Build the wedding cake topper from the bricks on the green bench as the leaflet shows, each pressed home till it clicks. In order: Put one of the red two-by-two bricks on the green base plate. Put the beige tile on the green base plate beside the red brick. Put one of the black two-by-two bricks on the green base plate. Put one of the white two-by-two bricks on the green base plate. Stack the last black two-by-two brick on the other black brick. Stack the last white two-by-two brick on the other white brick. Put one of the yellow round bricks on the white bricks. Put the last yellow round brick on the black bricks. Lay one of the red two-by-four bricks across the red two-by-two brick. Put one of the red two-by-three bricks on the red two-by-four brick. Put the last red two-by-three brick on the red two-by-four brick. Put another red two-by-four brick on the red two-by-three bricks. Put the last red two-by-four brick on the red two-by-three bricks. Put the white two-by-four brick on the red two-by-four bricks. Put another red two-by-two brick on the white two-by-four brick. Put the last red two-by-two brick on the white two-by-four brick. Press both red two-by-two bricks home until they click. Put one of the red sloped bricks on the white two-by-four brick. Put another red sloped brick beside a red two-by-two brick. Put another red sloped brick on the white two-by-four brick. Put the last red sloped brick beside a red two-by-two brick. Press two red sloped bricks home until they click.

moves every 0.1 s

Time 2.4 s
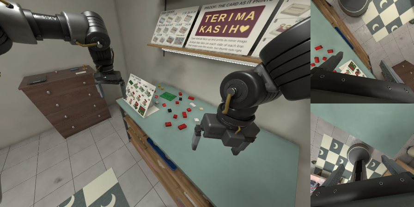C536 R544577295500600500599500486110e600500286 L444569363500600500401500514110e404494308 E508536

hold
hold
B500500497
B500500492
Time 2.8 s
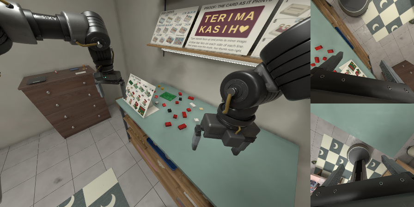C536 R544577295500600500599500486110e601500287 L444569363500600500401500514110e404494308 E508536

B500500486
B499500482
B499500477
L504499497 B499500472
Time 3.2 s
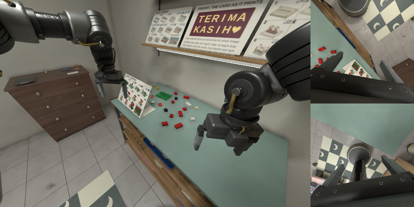C536 R547576295501600500599499486110e608500285 L448570363501600500401501514110e410493307 E508536

R506500497 L507498497 B499500467
B499500461
B499500456
L500501498 B499500452
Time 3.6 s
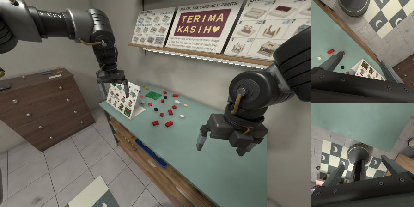C536 R548576295500600500599500486110e608501285 L449569363500600500401500514110e409493306 E508536

R496500498 B500500448
B499500445
B499500442
B498500437
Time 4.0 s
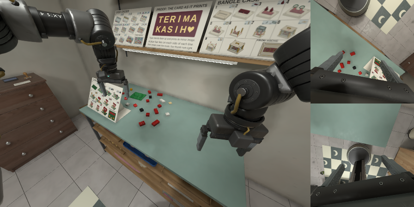C536 R549576295500600500599500486110e608500286 L449569363500600500401500514110e410493305 E508536

B499500432
B498500429
B497500425
L500501498 B496500422
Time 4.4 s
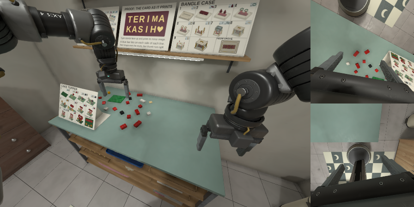C536 R549576294500600500599500486110e608500286 L449569363500600500401500514110e410493305 E508536

B498500420
B498500419
B498500417
R499501498 B498500413
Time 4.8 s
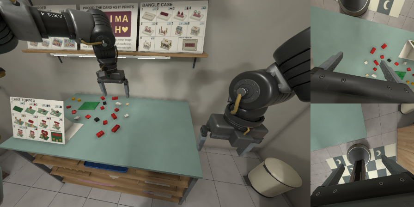C536 R549576295500600500599500486110e608500287 L449569363500600500401500514110e409493305 E508536

B498500412
B498500410
L501500497 B498500409
B498500407
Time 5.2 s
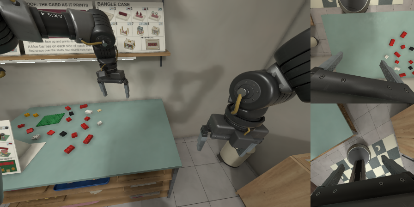C536 R549576294500600500599500486110e608501287 L449569363500600500401500514110e409493305 E508536

B497500409
B497500409
B496500408
B497500407
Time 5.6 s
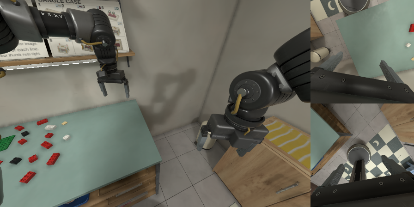C536 R549576294500600500599500486110e608501287 L449569363500600500401500514110e409493305 E508536

B498500408
B498500407
R502503500500501500500 B496500407
B497500410
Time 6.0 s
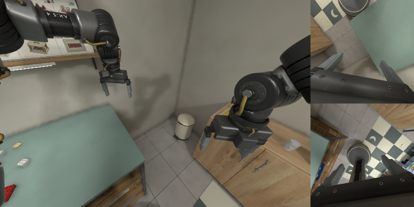C536 R554576294501600500599499485110e620502285 L454570363502600500401502514110e421493305 E508536

B498500411
L514496493501501501500 B499500413
L503498493 B498500414
B498500419
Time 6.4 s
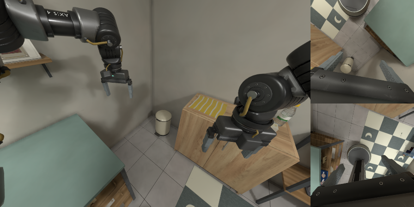C536 R553577294500600500599500485110e617503284 L454569362500600501401500515110e417493306 E508536

B498500422
B498500424
B498500426
B498500429
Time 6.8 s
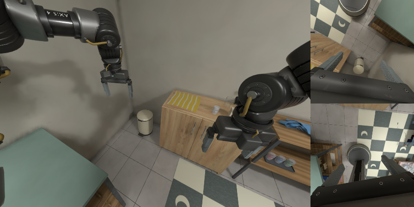C536 R554577293500600500599500485110e619503282 L455570362500600500401500515110e419493304 E508536

B498499432
B498499436
B498499440
L499502499 B498499444
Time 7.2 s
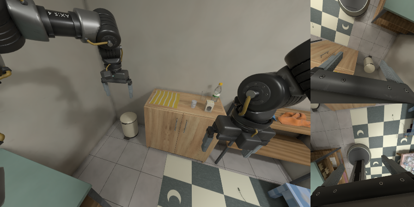C536 R554576294500600500599500485110e621503282 L455569363500600501401500515110e422493309 E508536

B498499448
B498499452
L503504507 B499499457
R501502503500499500500 B499499461
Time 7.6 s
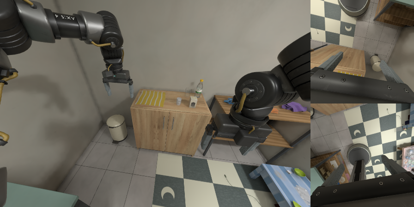C536 R554577297500600500599500485110e620504285 L455570365500600500401500515110e423494310 E508536

L499499497 B499499467
B499499472
L500499498 B499499476
R501501502 B499499480
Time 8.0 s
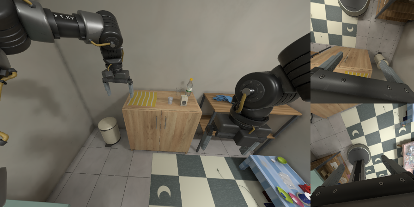C535 R554576297500600500599500486110e621504286 L455569365500600501401500515110e424494312 E508536

B499499486
L500501500500499500500 B500499491
hold
B497499499
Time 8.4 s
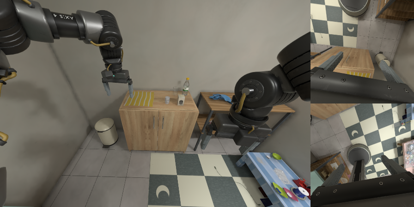C536 R554576297500600500599500486110e621504285 L455569365500600500401500514110e424494312 E508536

B493499500
B488499499
B483499498
B477499497
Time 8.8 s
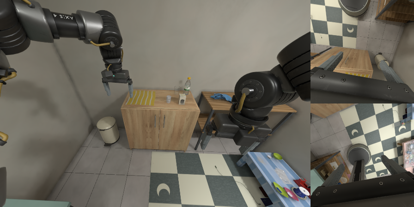C536 R554576297500600500599500486110e621503285 L455570365501600500401500514110e424493313 E508536

B472499496
B468500493
B463500492
B458500492
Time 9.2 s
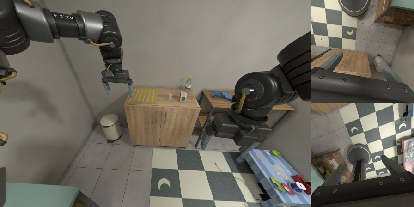C536 R554576297500600500599500486110e621504286 L455570365501600500401501514110e424493314 E508536

B454501494
B450501493
B445501495
B441501498
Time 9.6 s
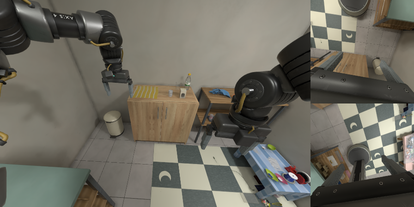C536 R554576297500600500599500486110e621504287 L455569365501600500401500514110e424493315 E508536

B438502499
B435502500
B433502502
B430501504
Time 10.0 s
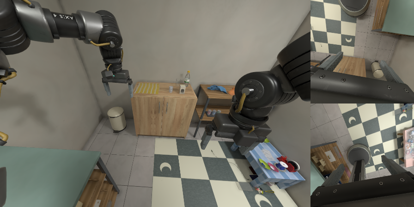C536 R554576297500600500599500486110e621504285 L455569365501600500401500514110e424494312 E508536

B426501506
B424501506
B423501506
B421501507
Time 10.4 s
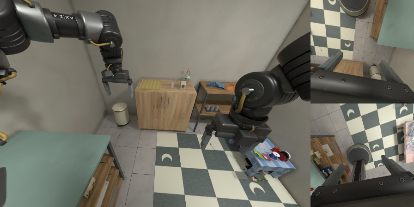C536 R554576297500600500599500486110e622504289 L455569365501600500401501514110e425494316 E508536

B422501508
B421500508
B420500509
B421500507
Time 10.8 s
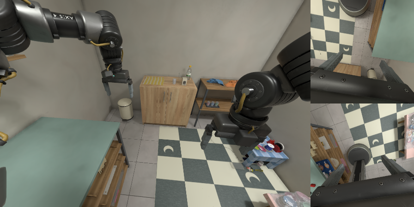C536 R554576297500600500599500486110e622504289 L455569365501600500401501514110e425494316 E508536

B422500506
B421500507
B424500506
B424500506
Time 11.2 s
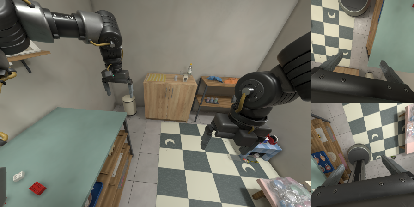C536 R554576297500600500599500486110e621504289 L455569365501600501401500514110e425494316 E508536

B427500506
B428500506
B432500506
B434500506
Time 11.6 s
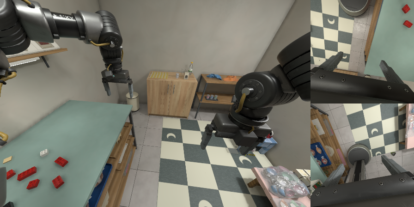C535 R554576297500600500599500486110e622504288 L455569365501600501401500514110e425494316 E508536

B438500505
B440500504
B444500504
B449500504
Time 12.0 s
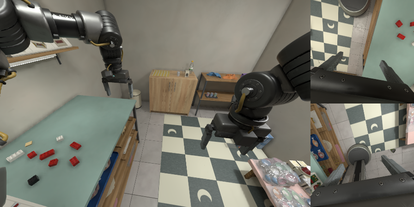C536 R554576297500600500599500486110e621504288 L455569365501600501401501514110e424494315 E508536

B453500504
B458500504
B462500503
B466500503
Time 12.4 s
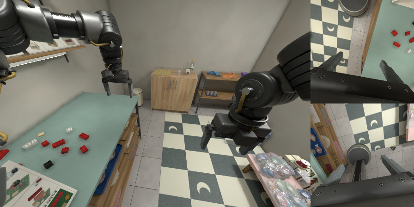C536 R554576297500600500599500486110e621504285 L455569365501600501401500514110e424494313 E508536

B472500503
B478500504
B482500502
B487500500
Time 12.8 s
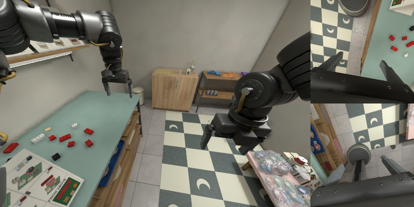C536 R554576297500600500599500486110e621503286 L455569365501600501401501514110e424494313 E508536

B492500499
hold
hold
hold
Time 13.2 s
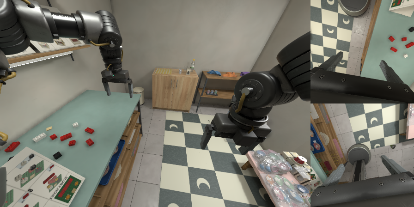C536 R554576297500600500599500486110e621503285 L455569365501600501401500514110e424494312 E508536

hold
hold
hold
R502501499 B500500500 E506502
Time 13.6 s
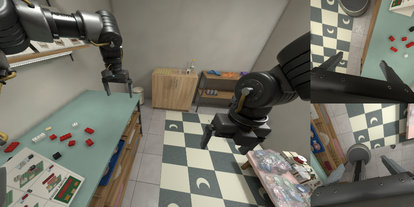C536 R554576297500600500599500486110e621504285 L455569365501600501401501514110e424494313 E508536

L502501500 E527510
E558521
L501501500 E589532
E605537
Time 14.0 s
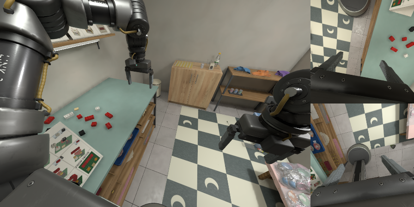C541 R568575283500600500593500463110e630502256 L488568373501600500407501537110e445492329 E522541

E600535
E574526
hold
hold
